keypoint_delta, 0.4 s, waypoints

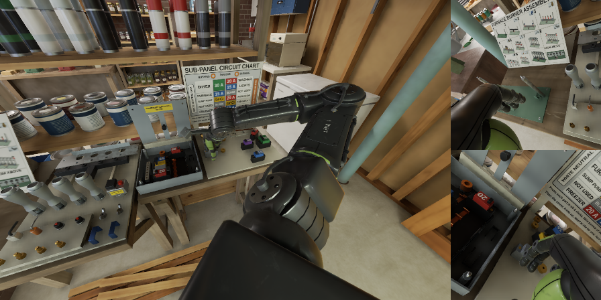R -59 403 461, 0 100 -1, -34 0 94, 46, tips 15 16 124, 23 77 125, 6 77 125, -10 40 66, -22 39 59. L -551 208 60, 0 100 0, 88 0 -48, 96, tips 15 12 123, 21 -106 124, 4 -106 125, -13 -107 122, -28 -104 102. Base. Head -61 40. Camera 1353, 0 64 77, 100 0 0

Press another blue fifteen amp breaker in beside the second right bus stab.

R587504527456500494542501504t500500500i500499500m500499500r500500500l501499499 L500500500 B500500500
